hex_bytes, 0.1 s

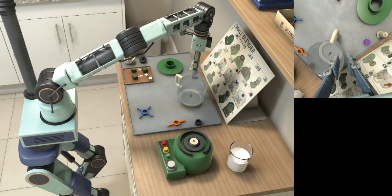R 226 929 1150, -2 100 -5, 23 6 97, 22. Base. Camera 1080, 0 70 72, 100 0 0

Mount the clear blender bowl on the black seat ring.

7FF802899800800800D67800800800
